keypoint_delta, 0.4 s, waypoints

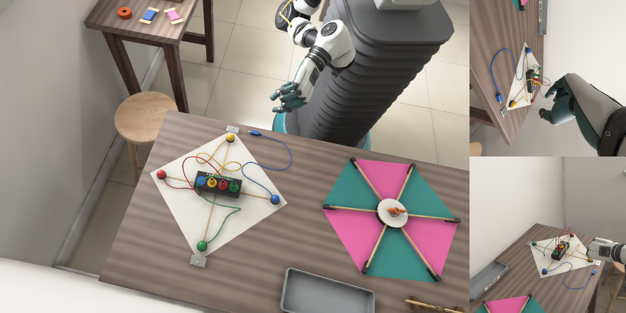R 140 624 495, -80 60 -8, 6 -6 -100, 15, tips 15 26 124, 15 67 125, 6 44 75, -10 40 66, -21 40 59. Base. Camera 785, 4 89 46, 100 -4 0

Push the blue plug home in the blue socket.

R451613458543524573516528568t500500500i500499500m500500500r500500499l500500499 B500500500
